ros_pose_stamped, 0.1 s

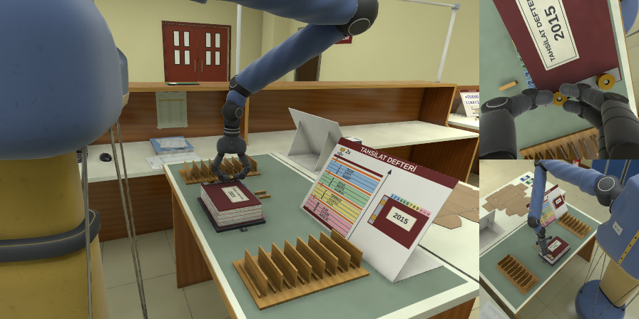R 389 -486 883, -2 1 -100, 17 98 0, 11, tips 0 -20 158, 15 10 158, -15 17 160. Base. Camera -664 -379 1333, 94 -12 -33, -12 -99 3
pose: {position: {x: 0.3889, y: -0.4861, z: 0.8826}, orientation: {x: -0.087, y: -0.996, z: -0.002, w: 0.008}}
gripper: {position: 0.0111}
thumb: {thumb_x: 0.0000, thumb_y: -0.0201, thumb_z: 0.1576}
index: {index_x: 0.0152, index_y: 0.0099, index_z: 0.1581}
middle: {middle_x: -0.0152, middle_y: 0.0172, middle_z: 0.1599}
base: {forward: 0.0000, left: 0.0000, turn_left: 0.000}

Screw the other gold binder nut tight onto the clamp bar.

pose: {position: {x: 0.3917, y: -0.4859, z: 0.8828}, orientation: {x: -0.181, y: -0.983, z: -0.002, w: 0.010}}
gripper: {position: 0.0000}
thumb: {thumb_x: 0.0000, thumb_y: -0.0060, thumb_z: 0.1504}
index: {index_x: 0.0152, index_y: 0.0050, index_z: 0.1553}
middle: {middle_x: -0.0152, middle_y: 0.0018, middle_z: 0.1523}
